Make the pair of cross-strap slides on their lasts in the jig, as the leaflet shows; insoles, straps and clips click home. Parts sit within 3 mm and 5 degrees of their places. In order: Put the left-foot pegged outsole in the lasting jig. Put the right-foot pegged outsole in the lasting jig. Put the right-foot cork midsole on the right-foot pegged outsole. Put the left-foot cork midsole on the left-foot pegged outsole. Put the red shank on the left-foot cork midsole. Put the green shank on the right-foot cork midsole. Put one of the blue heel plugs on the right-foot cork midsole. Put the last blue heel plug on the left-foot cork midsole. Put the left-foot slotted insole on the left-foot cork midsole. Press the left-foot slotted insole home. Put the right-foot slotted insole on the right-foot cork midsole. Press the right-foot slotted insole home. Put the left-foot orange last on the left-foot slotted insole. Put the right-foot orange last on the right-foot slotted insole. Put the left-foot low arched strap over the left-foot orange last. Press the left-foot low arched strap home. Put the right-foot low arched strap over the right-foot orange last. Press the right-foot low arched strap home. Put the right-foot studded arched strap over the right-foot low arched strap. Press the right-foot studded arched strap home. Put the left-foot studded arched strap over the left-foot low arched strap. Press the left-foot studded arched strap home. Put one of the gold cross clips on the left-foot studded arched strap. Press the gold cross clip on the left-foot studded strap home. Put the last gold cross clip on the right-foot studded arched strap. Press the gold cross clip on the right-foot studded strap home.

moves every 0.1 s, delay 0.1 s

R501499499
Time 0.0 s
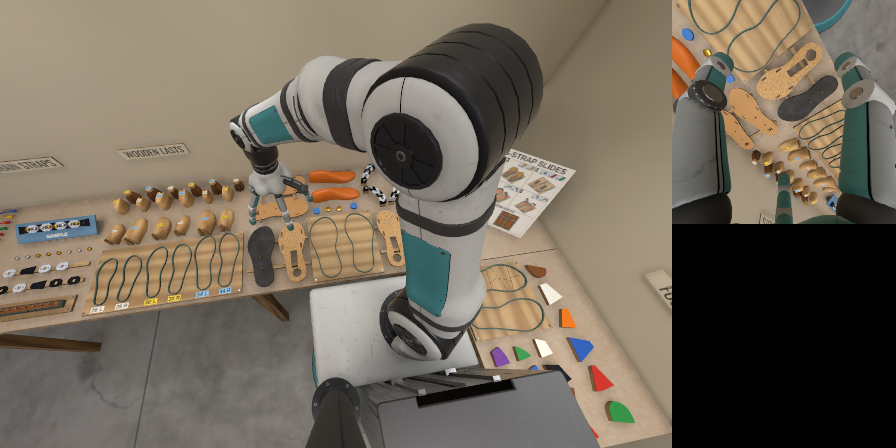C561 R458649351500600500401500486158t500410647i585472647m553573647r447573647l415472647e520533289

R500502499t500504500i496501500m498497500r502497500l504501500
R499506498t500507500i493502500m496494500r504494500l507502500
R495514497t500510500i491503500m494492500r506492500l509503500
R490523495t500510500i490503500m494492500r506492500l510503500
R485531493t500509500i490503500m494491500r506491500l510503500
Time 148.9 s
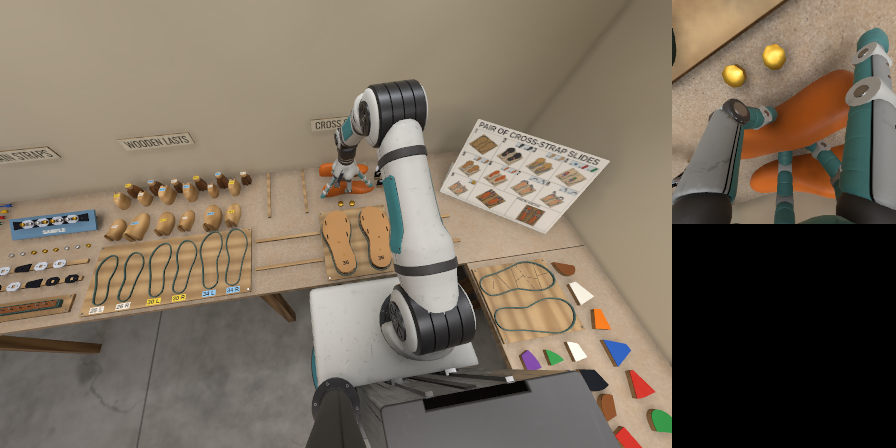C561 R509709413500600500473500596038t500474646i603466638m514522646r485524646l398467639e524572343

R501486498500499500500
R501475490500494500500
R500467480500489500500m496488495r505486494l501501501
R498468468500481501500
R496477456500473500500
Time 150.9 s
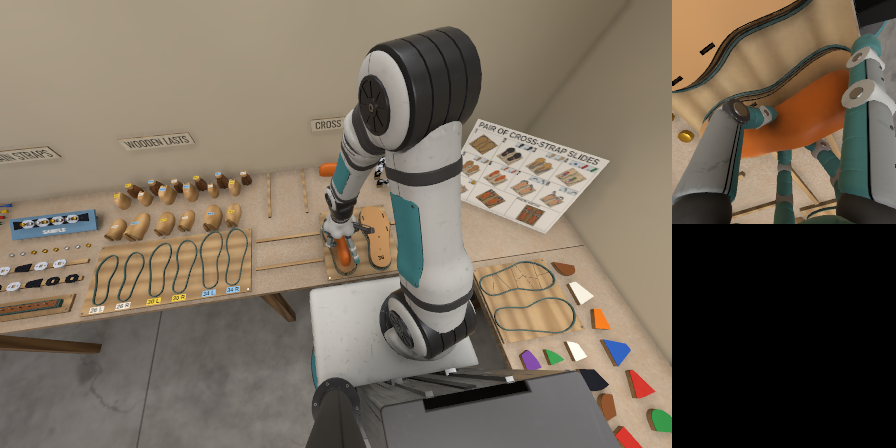C561 R503698346499600500403499474037t500473647i600467640m515521646r485523646l400468640e520541311

R500501498501498500500
R501502498m499487495r502484493
R501503499
R501502500
R501501500
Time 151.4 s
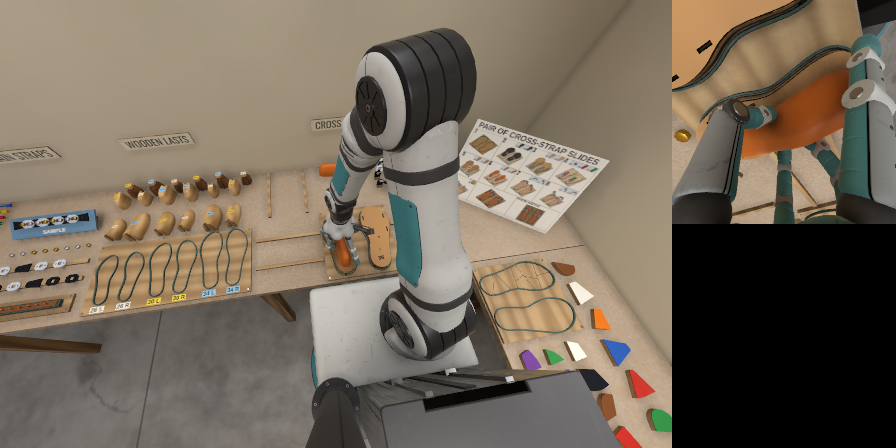C561 R502700346499600501404500473037t500473647i600467640m515521646r484522646l400468640e519542312

R501500499
Rm500487495
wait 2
R501500499t500509496m500494498r502492497
Rt500501500m499500500r500500501
Rt500499500m500501500r499500500
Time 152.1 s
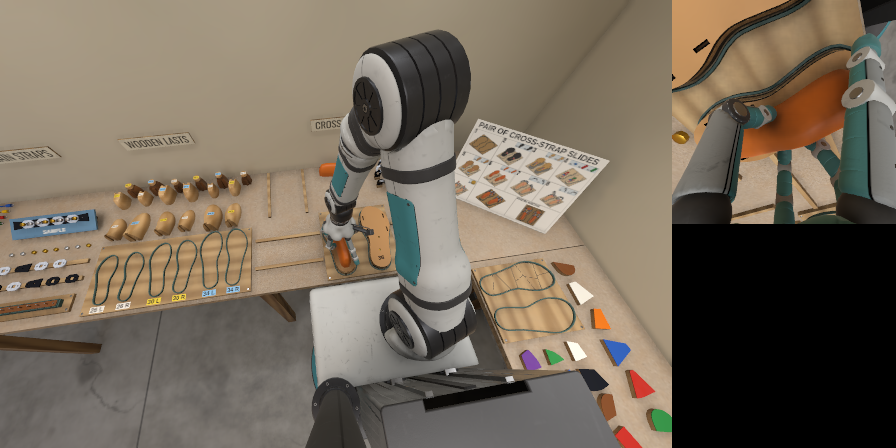C561 R502701346499600501404500473038t500472647i600467640m515521646r485523646l400468640e519543313

Rm501501500r499501500
Rt500499499
R501499500m502501500r499501500
R501494501t500495500i501500499m504504500r496504500l499500499
R501487503500502500500t500491500i507498495m506507500r493508500l494498495
R502475511501506500500t500490500i510497492m507509500r493509500l491497493
R502466522502511501500t500490499m507510500r493509500l491497493
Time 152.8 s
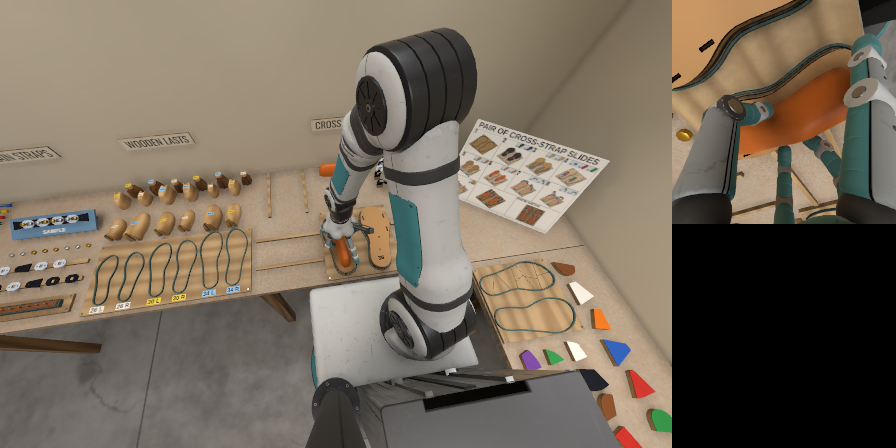C561 R502698347499600501404500474050t500466647i601467639m518525646r481527647l401468641e520541311

R502468536503517501500t500490500i507498494m507510501r493509500
R503475547503522501500t500490500i505499496m507510501r493509500l493497493
R503485555504528502500t500489500i503499497m507510500r493509500l494498494
R503494559505533503500t500492500m506508500r495507500
R503498560505536504500t500495500i501499499r497504500
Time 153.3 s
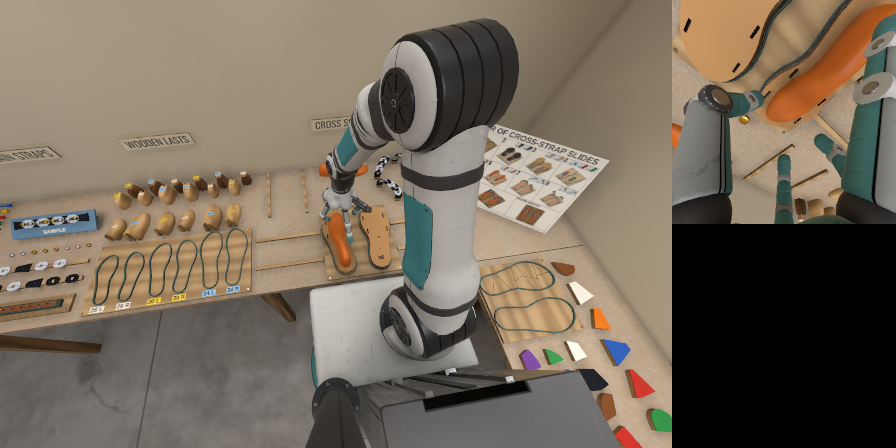C561 R503684368498600506400498510083t500450647i612464630m529540647r471541647l390464632e525539309

R503499559506537505500i503499497
R503499559506538506500
R504499559506537507500
R503501559506536508500
R503505559505535508500
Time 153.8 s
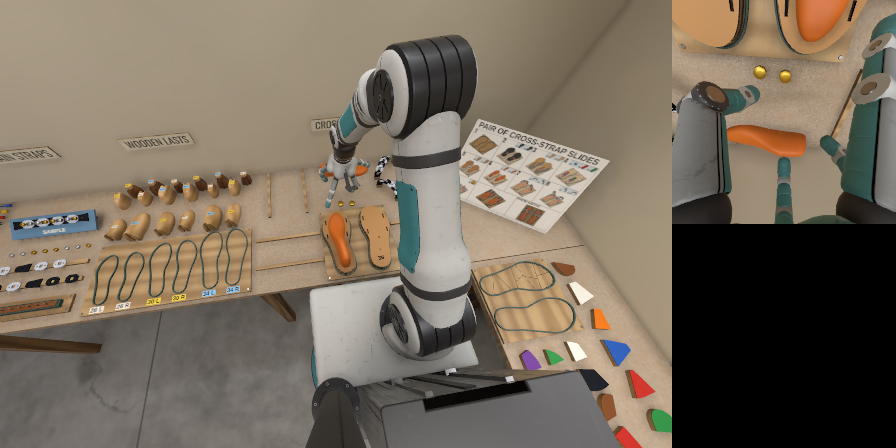C561 R505684402497598517431486571093t500445647i612464630m532545647r468544647l388464629e525548323

R503513556504530507500
R503521550504524506500
R502527539504518505500
R501528527503513504500
R501521515502507503500
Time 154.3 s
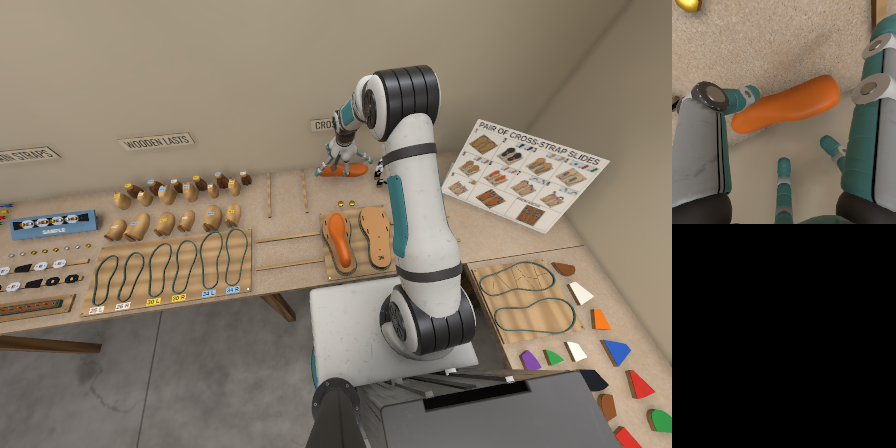C561 R506693431496597525478475594094t500445647i611464630m532545647r468544647l388464629e525565339

R501512505
R501504500501501500500
hold
hold
hold
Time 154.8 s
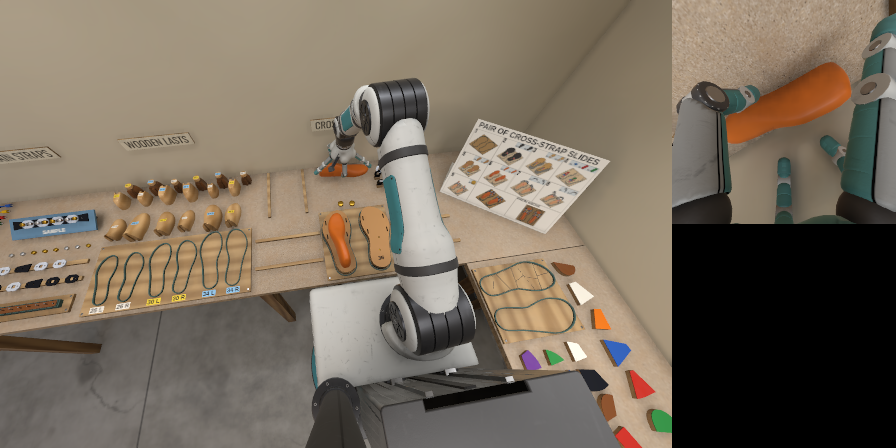C561 R506699435496596527485473595094t500445647i611464631m532545647r468544647l388464629e525571343

R502502499t500502500i501500499m499499500r501499500
R502505499500499500500t500505500m497496500r503496500
R501510499t500505500
R501514499t500505500i502499498m497496500r503496500
R501517499t500505500m497496500r503496500
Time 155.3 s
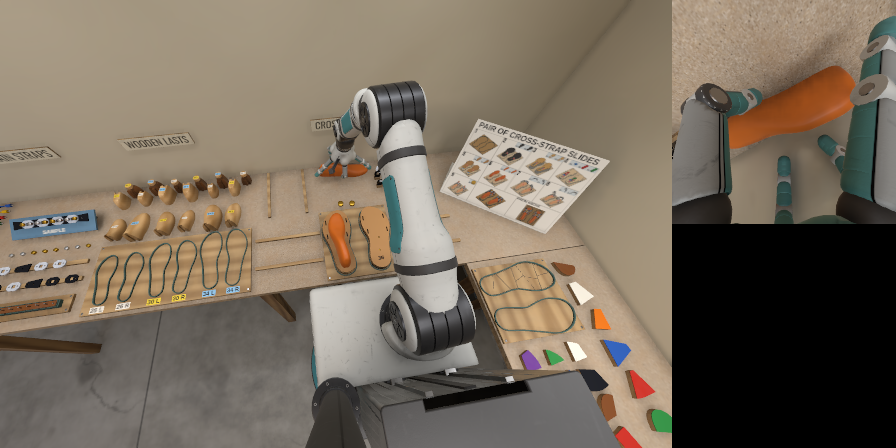C561 R506703435496596527484473595086t500450647i610464632m530542647r470541647l388464629e524573344

R501516499t500505500m497496500r503496500
R501511499t500506500m497496500r503496500
R501507499t500506500m497495500r503496500
Rt500506500m497495500r503496500
R501500499t500506500m497495500r503496500
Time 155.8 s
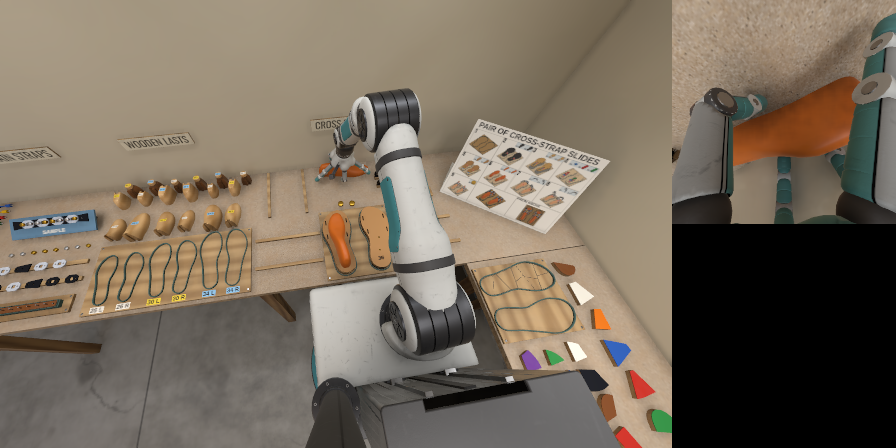C561 R506710435496596527484473595071t500458647i612464630m526536647r474536647l388464629e524578346

Rt500506500m496495500r503496500
Rt500506500m496495500r503496500
Rt500506500m499499500r503496500
Rt500506500r503496500
Rt500506500r503496500
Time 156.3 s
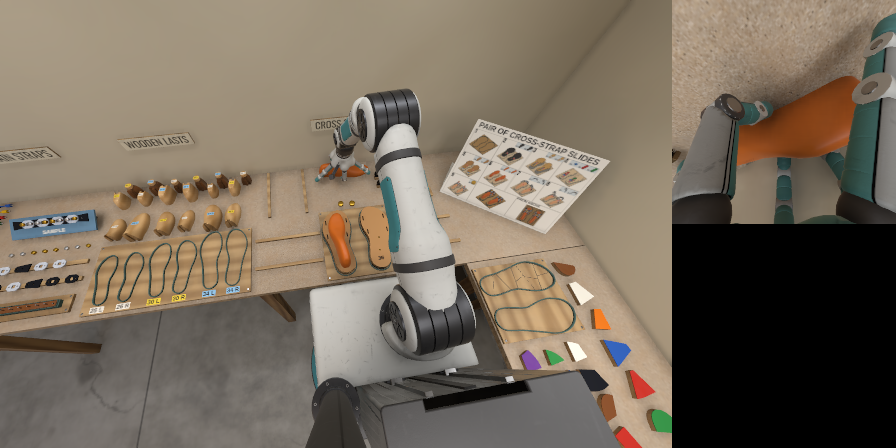C561 R506710435496596527484473595056t500467647i612464630m522531647r478530647l388464629e524578346

Rt500506500r503495500
Rt500506500r500499500
Rt500506500
Rt500506497m496495498r504495498l501500501
Rt500510494i497501502m493490496r508488495l503501503
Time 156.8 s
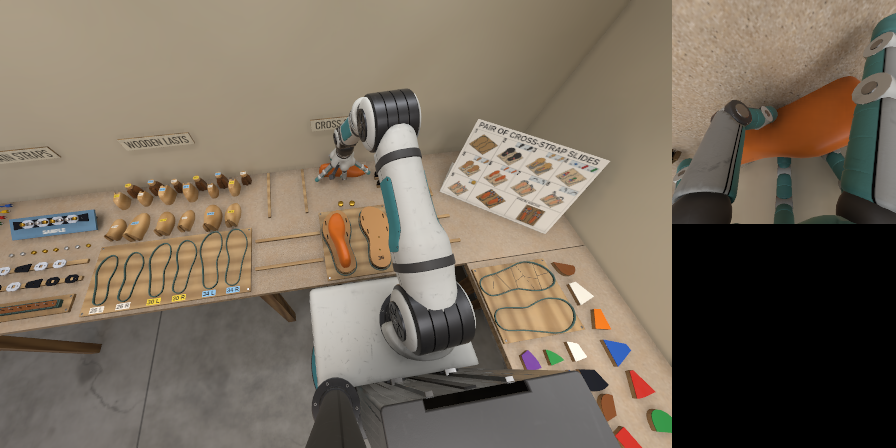C561 R506710435496596527484473595051t500474648i612464630m523532647r479529647l388464629e524578346

Rt500515491i494502505m490486494r511484492l506502505
Ri492502506m492488495r509485493l506502505
Ri495502504m495490496l506502505
Rt500515492i497501502m496491497r507485494l506502505
Rm497491497r506484494l506502504
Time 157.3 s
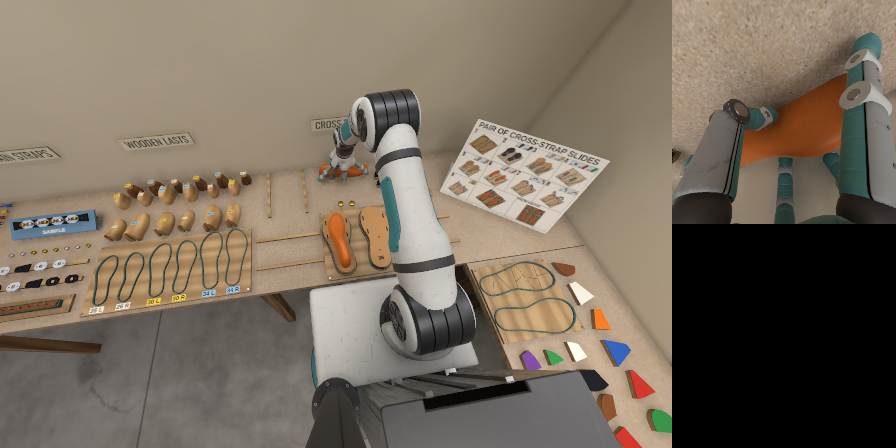C561 R506710435496596527484473595044t500475646i600467640m518527645r483527646l394466635e524578346

Rl506502504
Ri502499499l506502504
Rr505484493l507502504
Rl507502504
Rl507502504
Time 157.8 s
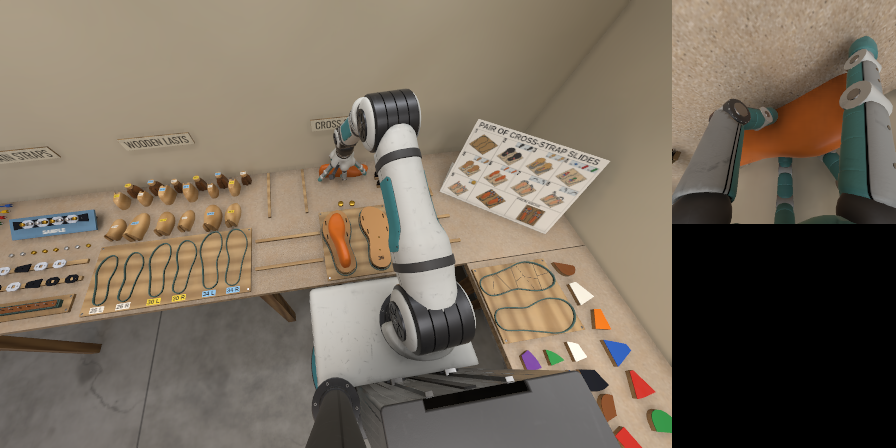C561 R506710435496596527484473595044t500475646i599468641m518527645r483527646l404469641e524578346

Rt500516492r504483494l505502503
hold
R501498499
Rm498491497l502500501
hold
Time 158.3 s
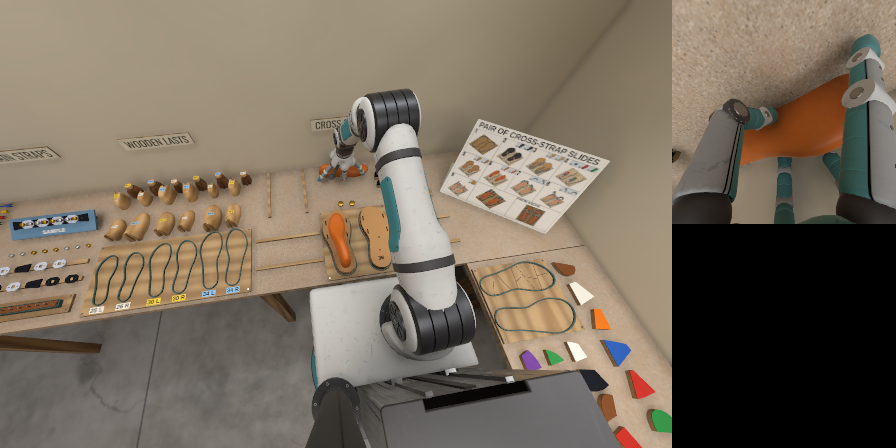C561 R506710435496596527484473595044t500475646i600467640m518527645r482526646l410471645e524578346

Rr503483493
hold
Rm499491498r503482493
R502495499
R502489498
R504479493500497500500
R507466485499493500500m501491498
R512459473499489500500
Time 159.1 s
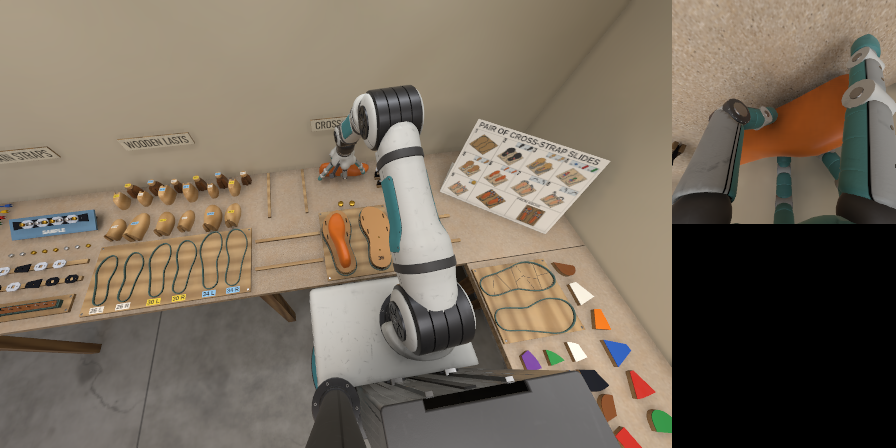C561 R507706433496596527483473595044t500474646i600467640m518527646r481526646l410470645e525574344

R516458463498485499500
R520466455497480498500
R523478450497475498500t499517492m501492498r502483494
R523489449497471499500
R523495450497470499500t499518491m502492498
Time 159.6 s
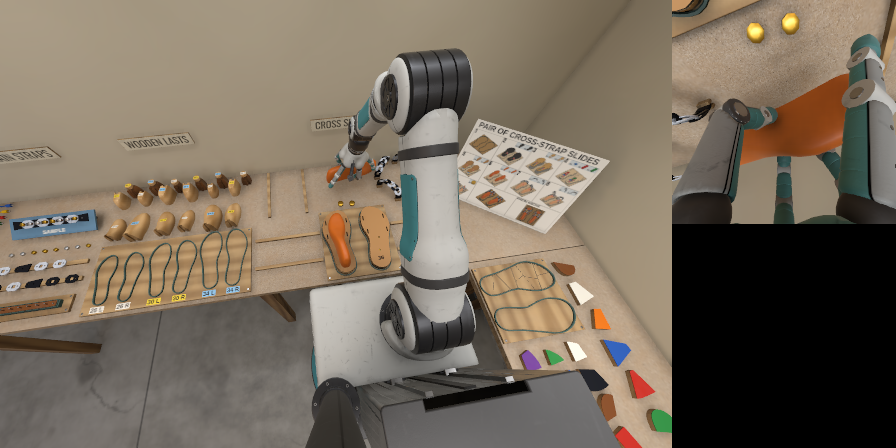C561 R515688413490597521452477585043t500474646i600467640m518527646r482525646l410470645e532553330

R522498451497469500500
R522500451498469501500
R522501451498469501500
R522504450499469502500t499518490m503493498r501482493
R522507449500469503500
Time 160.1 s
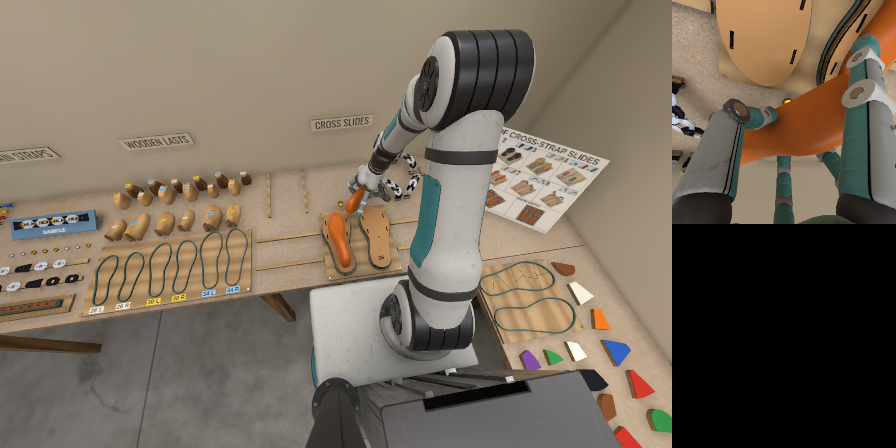C561 R526688386481598509413479546043t500474647i600467640m518526646r482525646l411470645e539544319

R523513449501471503500
R522517450501474503500t499518491m504493499
R519518456500479503500
R516515464500484502500
R511511475501489501500
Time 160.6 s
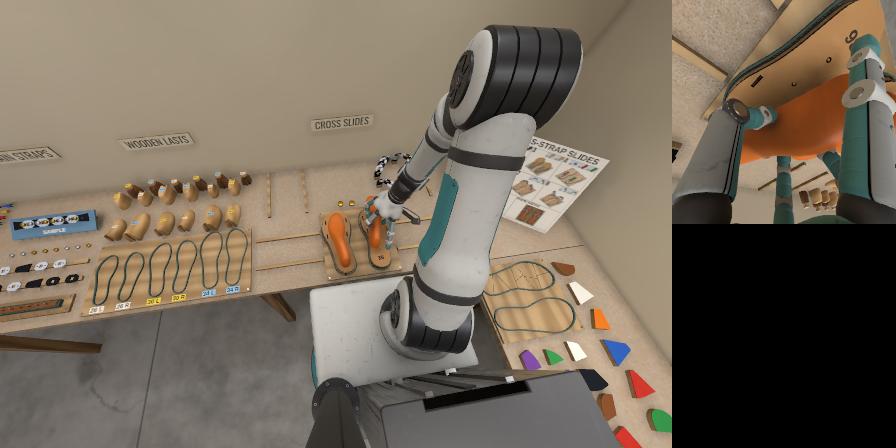C561 R537695359473596499404473498044t500474646i600467640m519526646r481525646l411470645e548543317

R506506484501493501500
R503502492
hold
hold
hold
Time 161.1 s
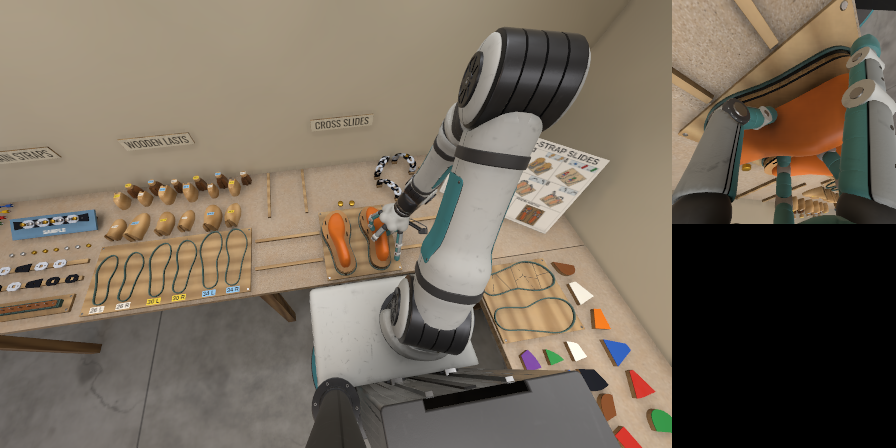C561 R540699352472596497405472487044t500474646i600467640m519526646r481525646l411470645e551544318

hold
R500499500499498500500t499518491m505493499
R499501500498497500500
R500503499
R500503498
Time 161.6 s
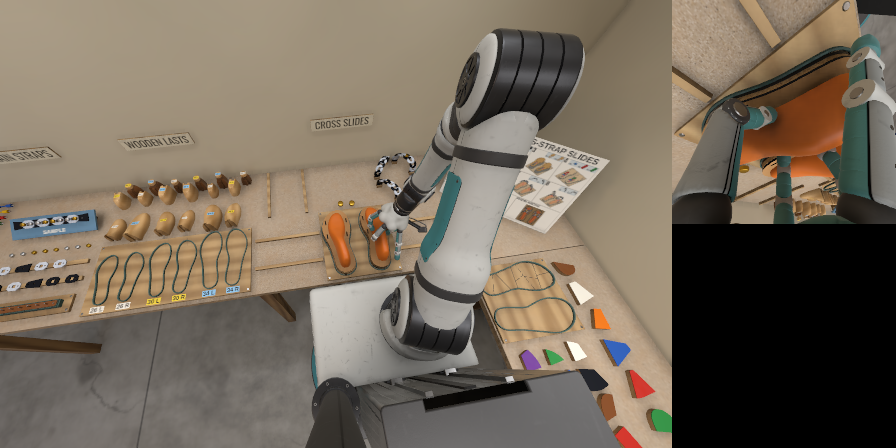C561 R540700352472596494405472485044t500474646i600467640m519526646r482525646l411470645e550544319

R500502499
R501502499
hold
Rt499518491
Rt499518491
Rt499518491r501483494
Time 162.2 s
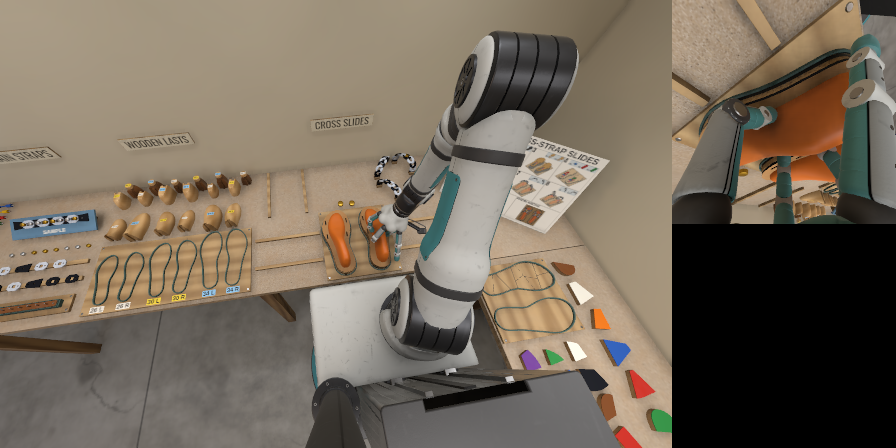C561 R540702352472596494405472485044t500474646i600467640m520526646r482525646l410470645e551546321

Rt499518491
Rt499518491m505493499
R500499500t499518491
Rt499518491
R500500499t499518491
Rt499518491
Rt499518491
Rt499518491
R500500499t499509496m502497499r502492497l500501500
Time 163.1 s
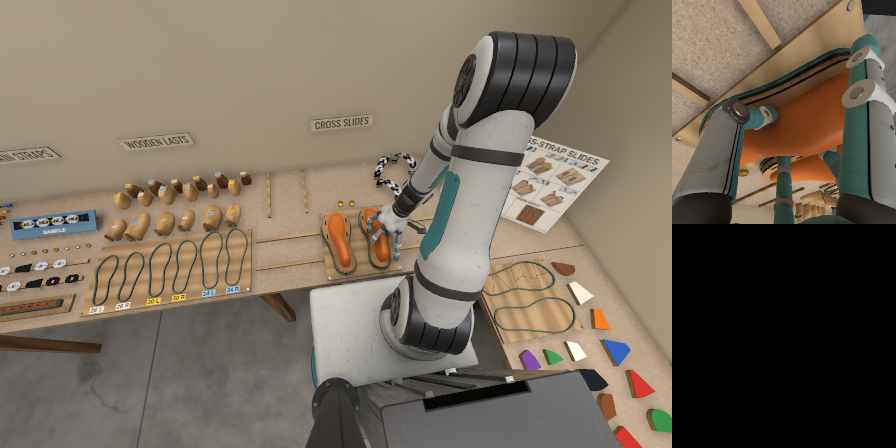C561 R540702352472596494405472485044t500474646i600467640m520526646r482525646l410470645e551546321

R500500499499500501500t500501500m499500500r500499500l500501500
Rt500499500m501500500r499500500l501500500
R501500499m501500500r499500500l501500500
Rt500499500m501500500
R501500499499500500500t500499500m502500500r499500500
R500497499t500498500m502501500r498501500
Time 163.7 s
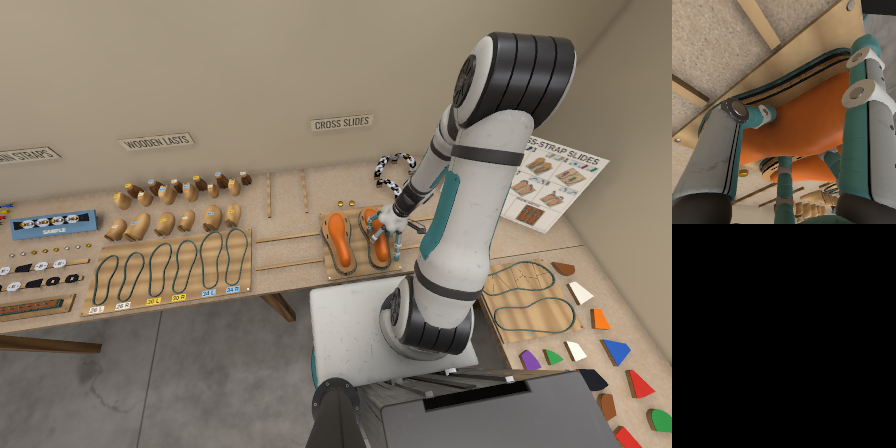C561 R540702352472596494405471485048t500472647i600467640m520528647r482528647l410470644e551546321

R500491499m503501499r497500499l501500501
R501483502499504499500m501501499r498500499l500500501
R503474507497511498500t500497500i504499497l492498496
R504475514495520497500t500497500i507498495m498499501r501499501l486496491
R506483521493530495500t500497500i507498494m498499501r501499501l487496492
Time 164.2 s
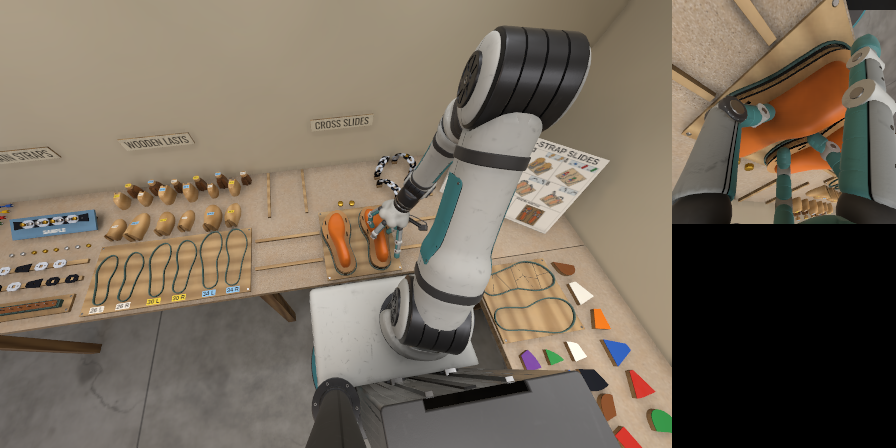C561 R540695353473596493404472494052t500470647i600467640m523529646r479528646l409470644e549542316

R507491525492536493500i507498494m498498501l486496490
R508496530492538493500i507498494m498498500l489497492
R509499532493539494500i506498494l492498493
R510499533493541494500i504499496
R510499534494541493500
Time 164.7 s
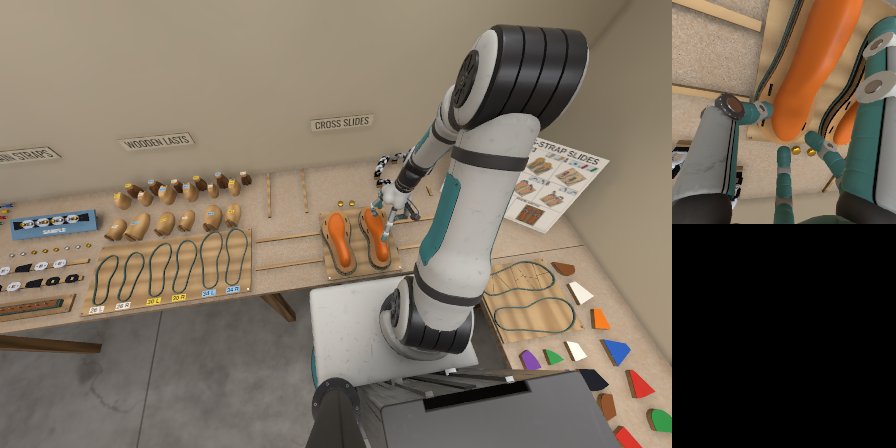C561 R544690368480598495419486557051t500467647i610464631m520527647r480527647l389464631e548543317

R510499535495541493500
R510499536496542494500l498499498
R510499536496542494500l496499496
R510499535497542494500
R510499534498543494500
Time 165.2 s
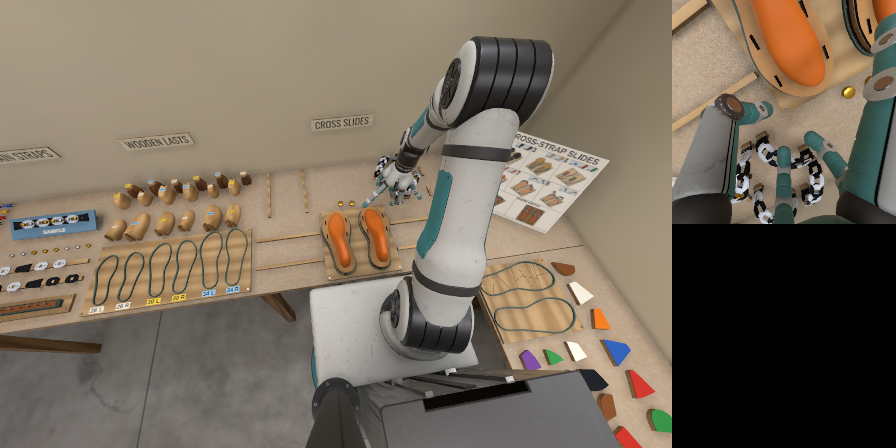C561 R550690388489599497483501599051t500467647i612464629m520527647r480527647l392465634e548549326

R509500532499543495500
R508503529500541495500
R507506526500538495500
R505508519500529496500
R503509511501518498500
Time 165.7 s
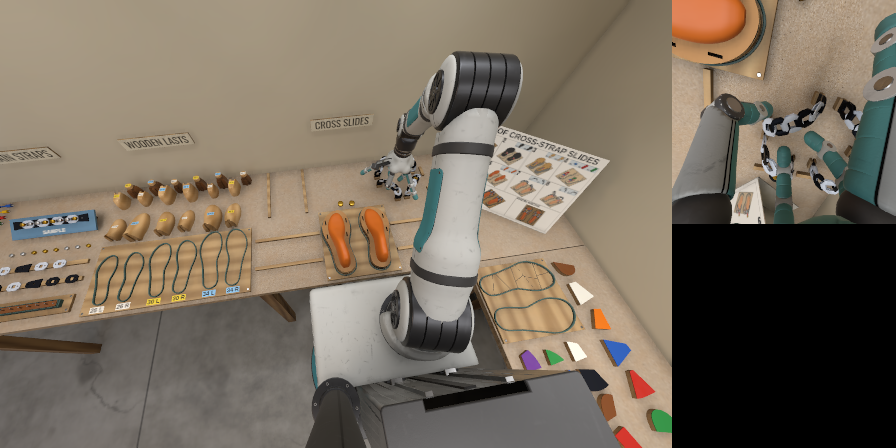C561 R555692405498600499557502582051t500467647i612464629m520527647r480527647l392465633e548557334

R502505504501509499500
hold
hold
hold
hold
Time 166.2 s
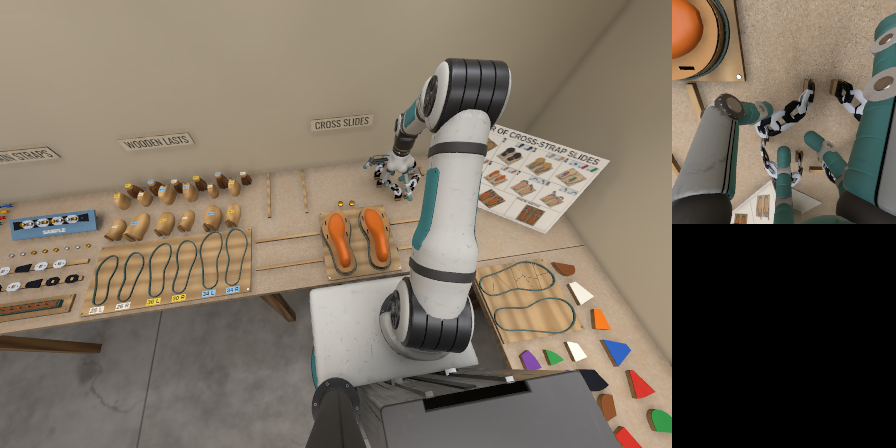C561 R556694409500600500571500571051t500467647i612464629m520527647r480527647l392465633e548560336

R500502499t500503500m498497500r502497500
R500505499t500505500m497496500r503496500
R500508499t500505500m497496500r503496500
R501509499t500505500m497496500r503496500
R501509499t500505500m497496500r503496500
R500507499t500505500m497496500r503496500
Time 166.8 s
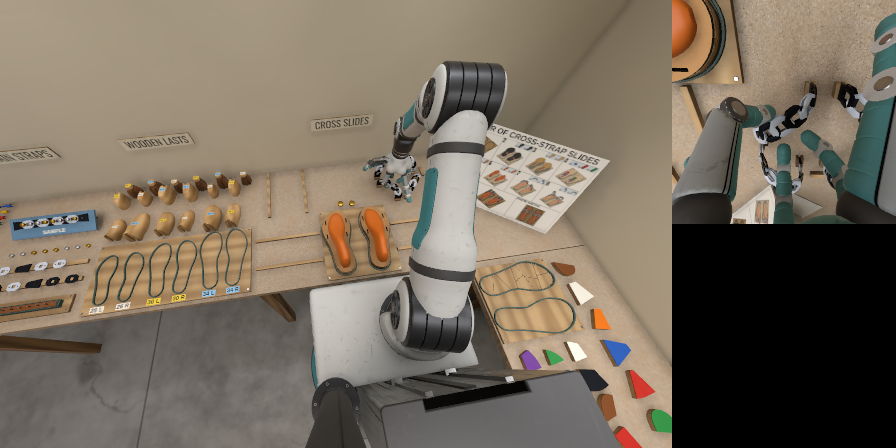C561 R556698408500600500571500571041t500472647i612464629m517523647r483523647l392465633e548562338

R500503499t500505500m497496500r503495500
Rt500505500m497496500r503495500
Rt500505500m496496500r504495500
Rt500501500m496495500r501499500
Rt500503498m498498498r502497498
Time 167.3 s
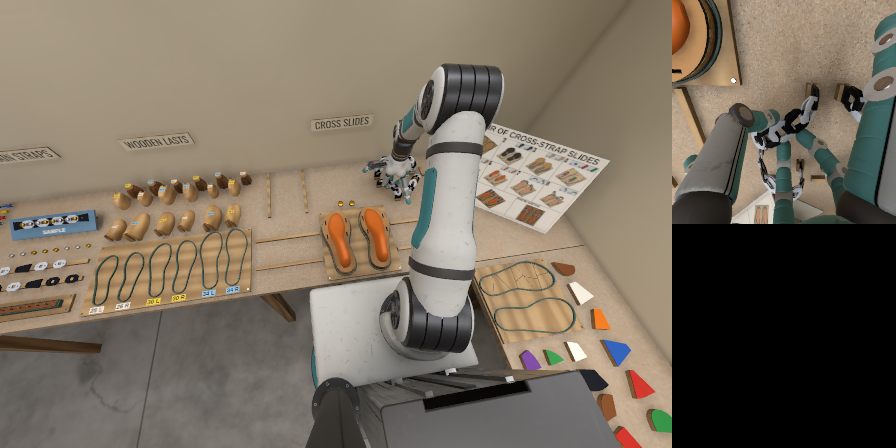C561 R556700408500600500571500571028t500479647i612464629m513518647r487518648l392465633e548563339

Rt500505497i498500502m498496497r503495497l498499498
Rt500506497i496501503m499497497l501500500
Rt500506497i495501504m499496498l502500501
R500498499t500506498i494502505l502500501
R500493499
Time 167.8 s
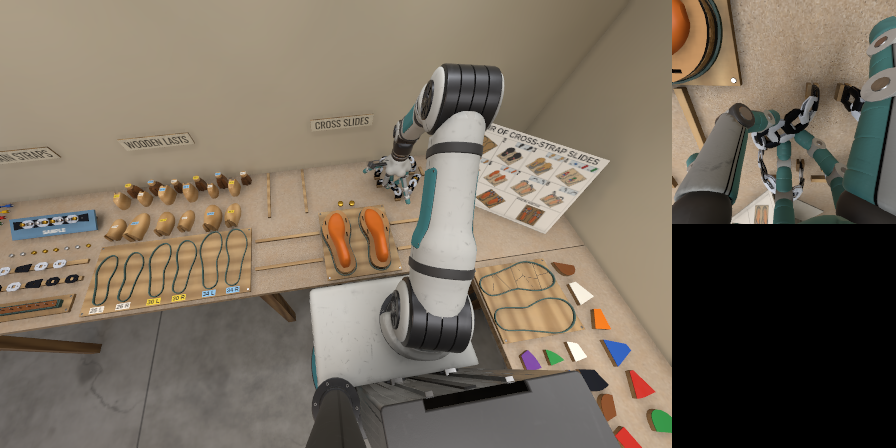C561 R556700408500600500571500571026t500479647i609464632m512517646r488517647l395466636e548563339

R499486498i496502503r501495498l498500499
R493474493i495502504m499496499
R485464486
R475458477500498500500
R466460469500495500500t500506497i496501503
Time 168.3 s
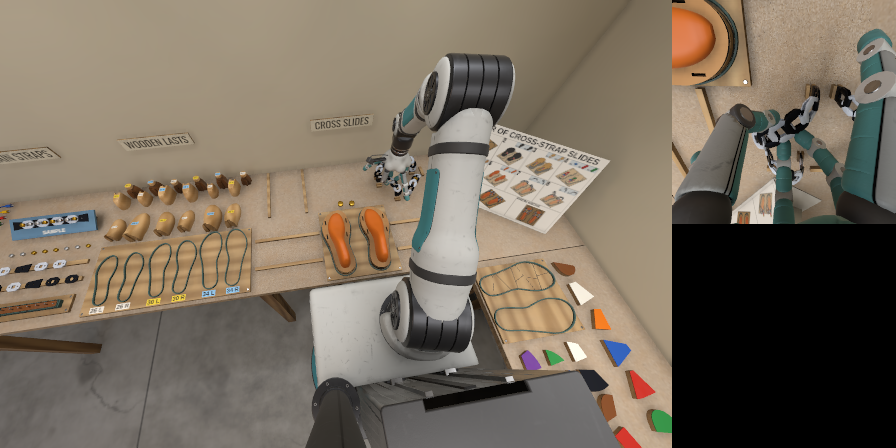C561 R552690405500600500571500571026t500479647i602467637m512517647r488517647l397467638e546556332

R459469463500485500500
R455481460499474500500
R454491460499462500500
R454497460499453499500
R454501459499448499500
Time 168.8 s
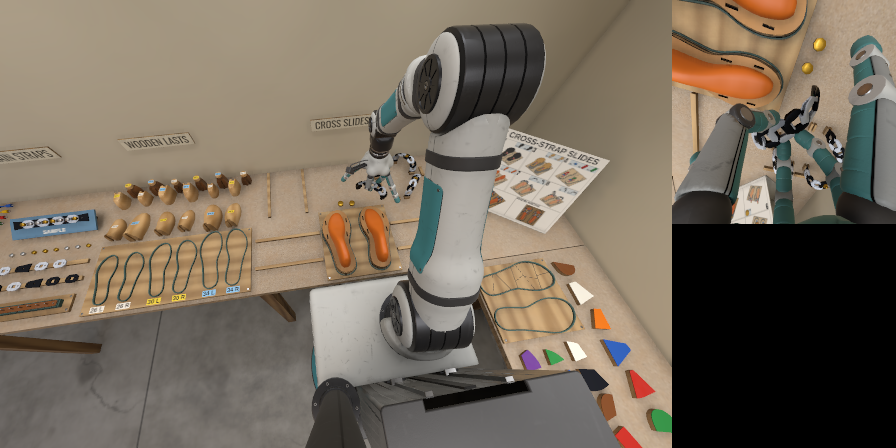C561 R530676387501600500539499592025t500479647i599468640m512517647r488517647l397467638e536541315

R454505459498447500500
R458512462498449500500i499500501m500495498r501495498
R463520468499454500500
R473526475499465500500
R482526483499476501500
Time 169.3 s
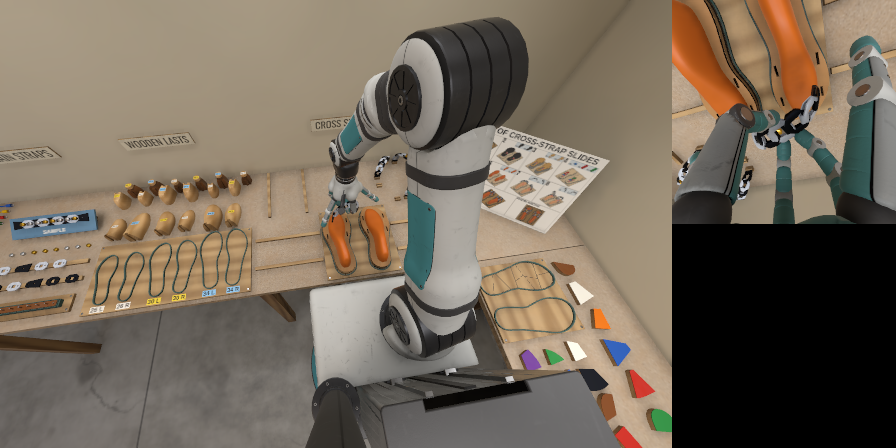C561 R506681367503600500447501585025t500479647i598468641m512517647r488517647l397467637e526538308

R491520491499488501500i501500499r500495498
R498512496499496500500
R501505498500499500500
Ri499500500m500496499
hold
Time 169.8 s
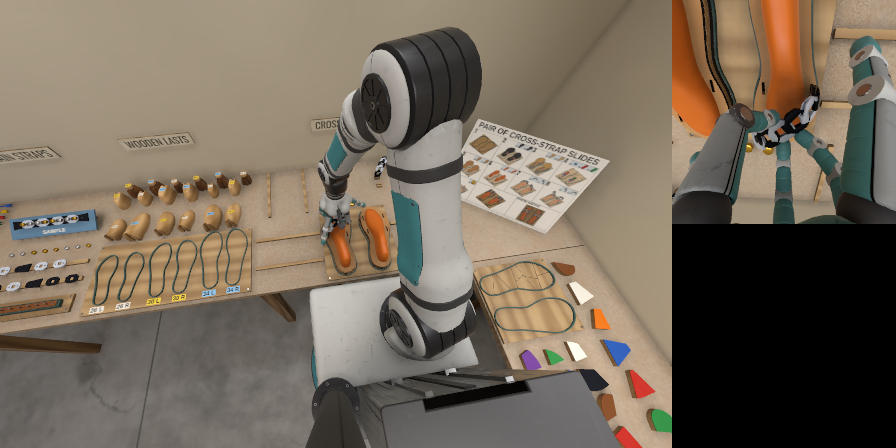C561 R500691362503600499428503570025t500479647i599468640m512516647r488516647l397467637e521542312

hold
R501499500
hold
R501499500
hold
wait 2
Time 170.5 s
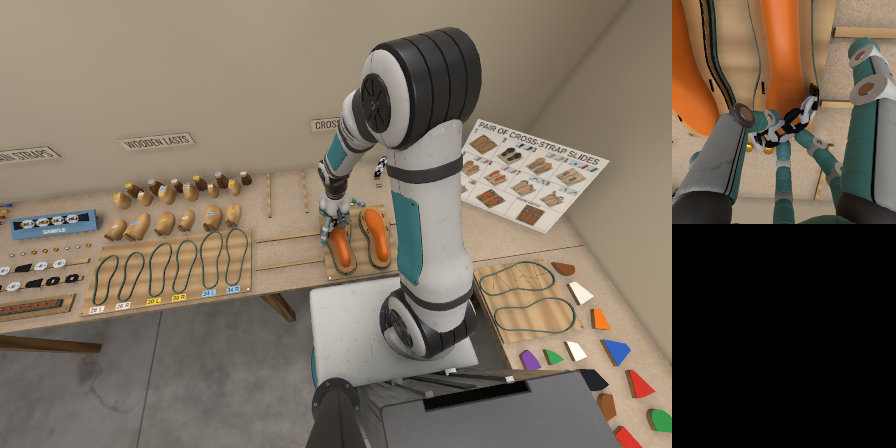C561 R500691362503600500429502570026t500479647i597468641m513517647r488516647l397467637e521542312

R501500500499500500500
R501502500498500500500
R501504499
R501505499
R501503499
hold
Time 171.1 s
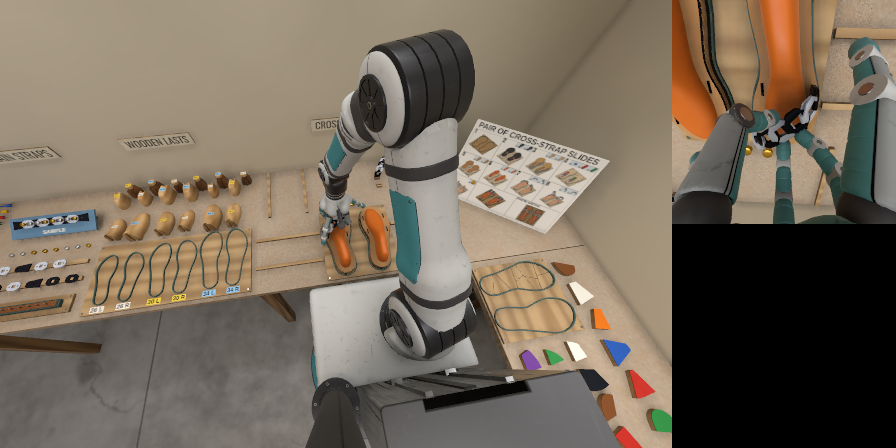C561 R500693362503600498429504570026t500479647i597468641m513517647r488516647l397467637e520543314

hold
R501501499
R501502499
R501502500
R501502500
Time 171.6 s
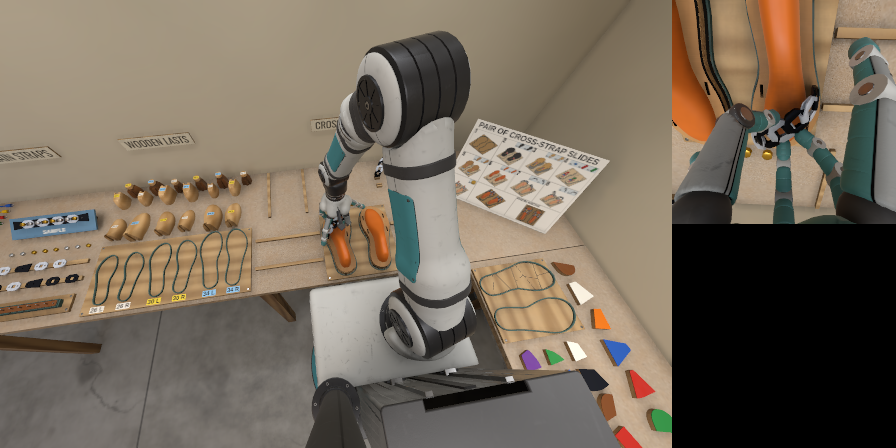C561 R500694362503600498429504570026t500479647i597468641m513517647r488516647l397467637e520544315

hold
R501500499t500507497r500496499
hold
hold
hold
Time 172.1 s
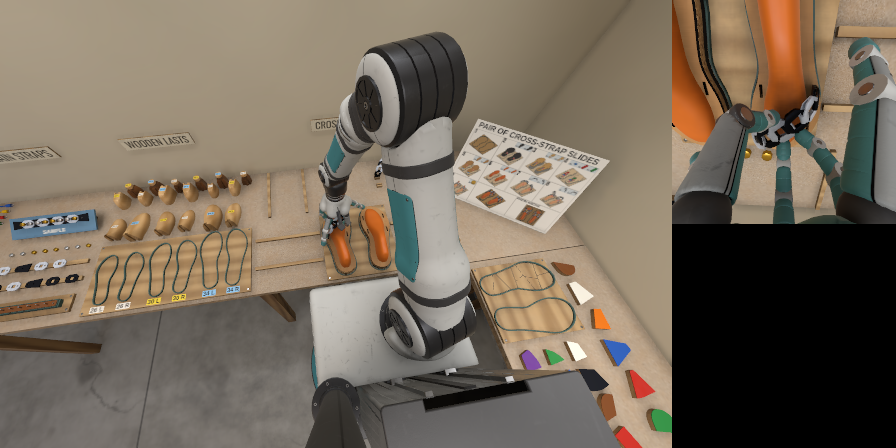C561 R500695362503600498429504570026t500479647i597468641m513517647r487517647l397467637e520544316

hold
hold
R501499498
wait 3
Rt500504498m500498499r500498499
R502500499t500499500m500499500r500499500l499500500
Rm501500500r500501500
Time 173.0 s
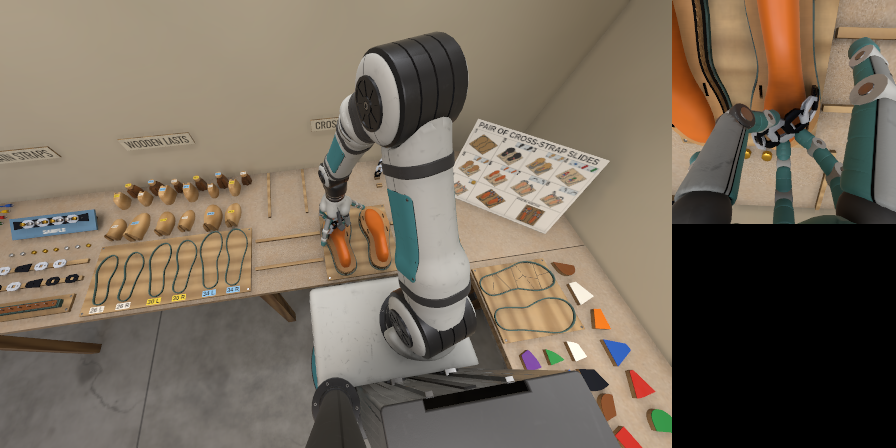C561 R500695362503600498429504570026t500479647i597468641m512517647r487517647l397467637e520544315

Rm501501500r499501500
Rt500499500l500499500
R501499499m501502500r498501500l500499500
R501494499t500496500m503504500r497504500l501500501
R501488499l501501501
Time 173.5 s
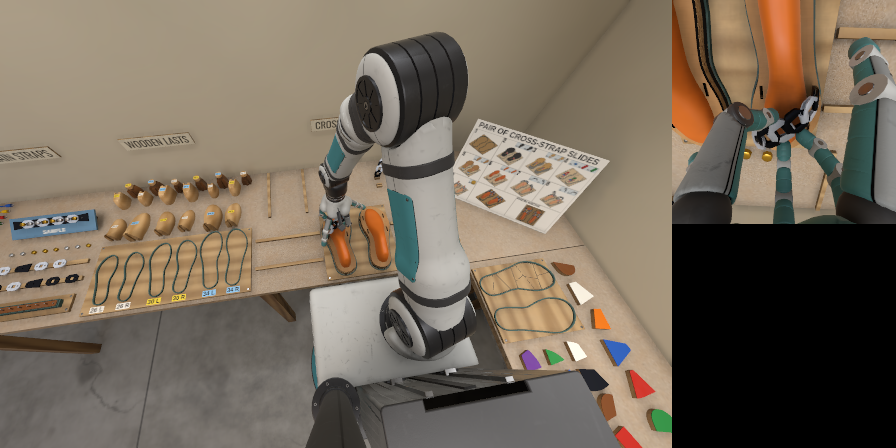C561 R500695362503600498429504570030t500476647i597468641m514519647r486518647l396466637e520544316

R504486497501501501500i503499498r498503500l499500499
R507489494501501502500i509497494m501501500l494498495
R510495490501500502500i512496492l495498496
R512501489502500502500t500501499i511497492r500500499l496499497
R509505492i507498494l496499496
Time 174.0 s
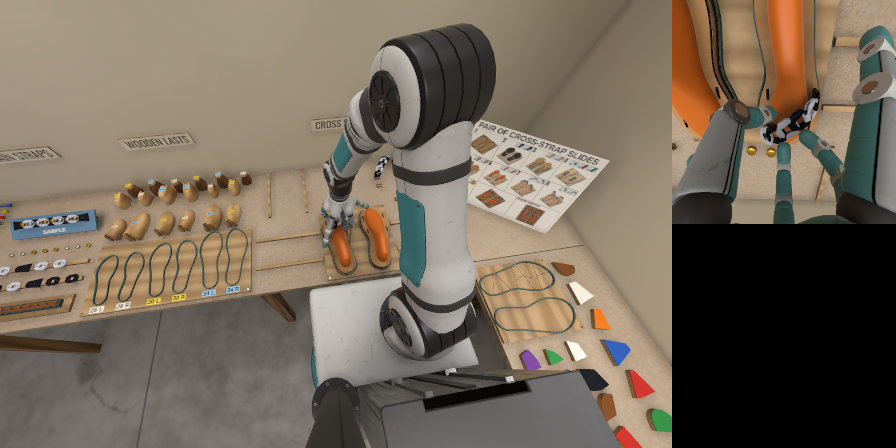C561 R503690359501600499429501570038t500473647i607465634m516522647r484522647l393465635e523540311

R504507496i503499497m499499500l496499496
R501508499i504499496
R501508500i504499496
R502509499r501501501
R502510498m500503501r501502502
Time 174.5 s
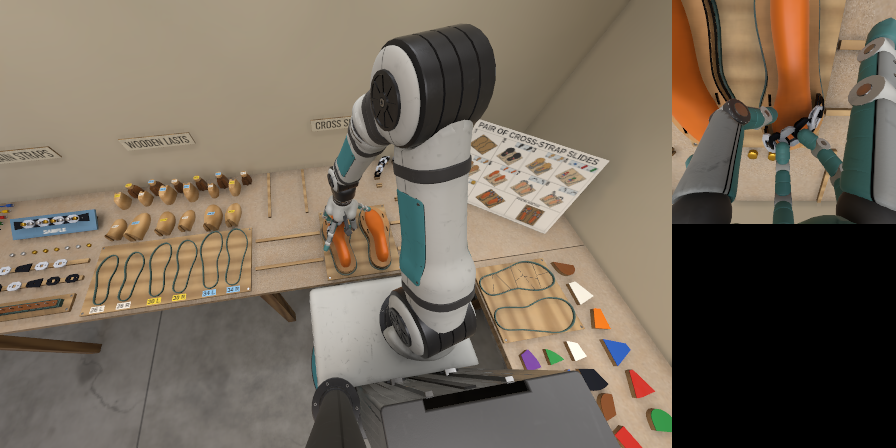C561 R504693359499600501429498570034t500474646i609465632m516519645r484519645l393466635e523541312

Rr501503503
Rm499505502r501504503
Rm499506503r501505504
Rr501506504
Rm498507504
R503510497r500507504
R503511497m497508504r500508504
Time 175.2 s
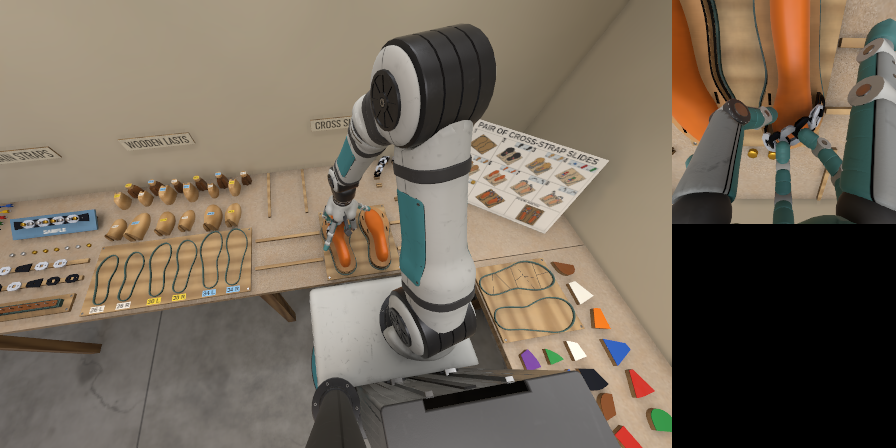C561 R504693359499600502429497570033t500474646i609465633m517518645r485518645l393466635e523541312

R502512497r500508504
Rm497508503r500508504
Rm497509503
Rm497510504r501509505
R502510498t500498500m498512504r499511505
R502505498t500494500m501516503r497515504
R502500498t500493500m502518503r495518504
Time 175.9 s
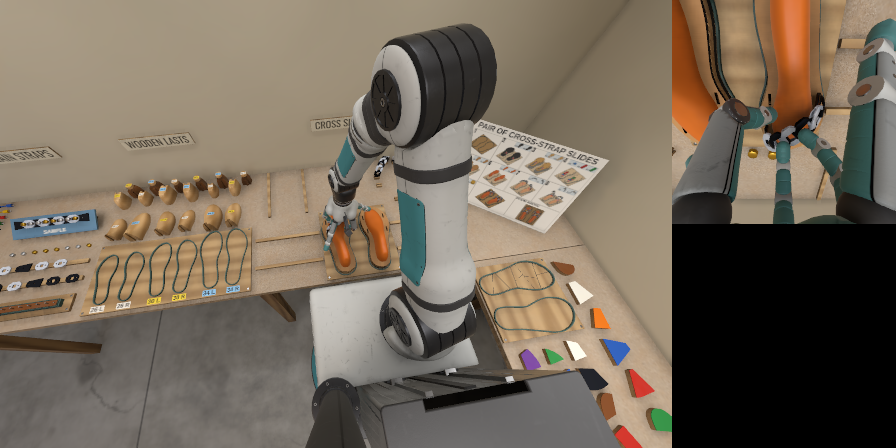C561 R504692359498600502429497570036t500473646i609465633m515521647r485520646l393466635e523541312

R501492499m505515502r494517503
R501485501m504504500r494515502
R505488505m502494498r497500499
R509494512500499500500m501491498r500492498
R515498524500498500500r501491497
